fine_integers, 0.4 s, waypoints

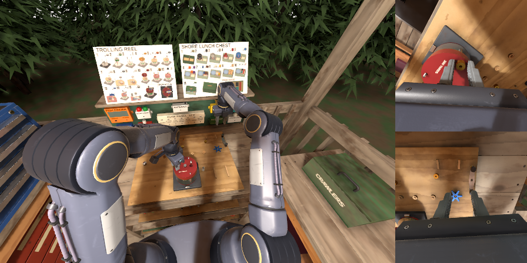R 656 -240 184, 0 0 -100, 9 -100 0, 38. L 416 50 139, 0 0 -100, 84 54 0, 25. Base. Camera 55 -12 723, 71 -10 -70, -14 -99 0
65559,-23994,18421,31343,1359,-63,3847,41611,5044,13936,-14989,-27590,21,2499,0,0,0

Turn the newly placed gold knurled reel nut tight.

65555,-23992,18422,31340,1359,-62,3847,41460,5091,14010,-21116,-23208,3,0,7,-11,2
